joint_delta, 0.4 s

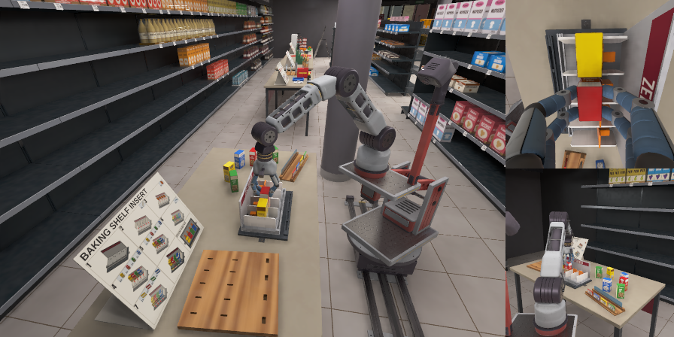R joints 0 40 78 1 61 39, 952 1 137, 1 1 -100, 77 -64 0, 29, tips 19 -22 146, 18 23 146, -18 23 146, -18 -22 146. Torso joints 368. Base. Camera 1408 766 747, -41 -77 -49, -87 48 -4

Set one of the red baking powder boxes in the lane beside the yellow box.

R500508508500483500485t500514495i500480493m500481493r500519493 B500500500
